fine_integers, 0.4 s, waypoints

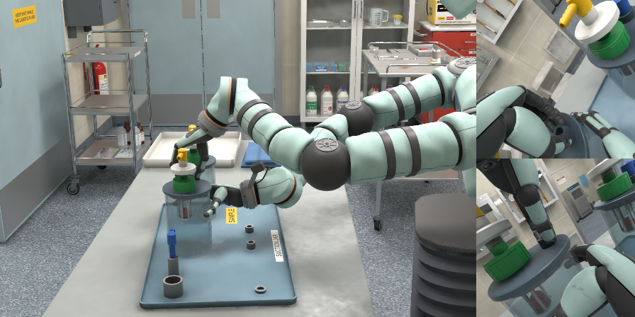R 653 220 104, 57 80 -21, 81 -58 0, 81, tips 13 -16 100, 18 101 97, 4 97 101. L 659 188 163, 0 9 -100, -100 2 0, 12, tips 14 -28 103, 18 -51 104, 4 -53 105. Base. Camera 222 1432 620, 25 -92 -30, -97 -25 -2
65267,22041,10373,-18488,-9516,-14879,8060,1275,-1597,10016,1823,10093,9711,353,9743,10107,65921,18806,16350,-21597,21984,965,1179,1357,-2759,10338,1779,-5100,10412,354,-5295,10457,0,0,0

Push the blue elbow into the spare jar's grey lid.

65212,22052,10386,-18490,-9512,-14881,8060,1273,-1431,10096,1811,10081,9729,354,9688,10083,66459,18763,16394,-22143,21485,991,0,1342,-3858,10010,1750,-4439,10204,324,-4833,10328,5,-70,-7
